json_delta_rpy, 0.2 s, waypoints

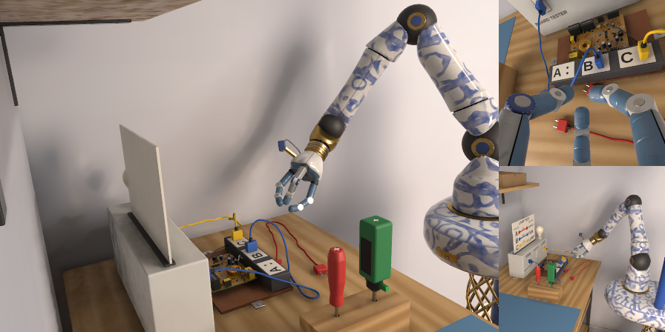R 502 -211 148, 73 26 -63, -35 -65 -67, 20, tips 0 -18 147, 15 9 146, -15 9 146. Base. Camera 1015 659 520, -42 -87 -26, -89 45 -6

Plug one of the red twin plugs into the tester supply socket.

{"arm": {"position": {"x": -6.9, "y": -15.8, "z": -26.2}, "rotation": {"roll": 9.6, "pitch": 4.5, "yaw": 3.9}, "thumb": {"thumb_x": 0.0, "thumb_y": 0.3, "thumb_z": -0.6}, "index": {"index_x": 0.2, "index_y": 0.1, "index_z": 0.1}, "middle": {"middle_x": 0.0, "middle_y": -0.1, "middle_z": -0.4}}, "base": {"forward": 0.1, "left": 0.0, "turn_left": 0.0}}
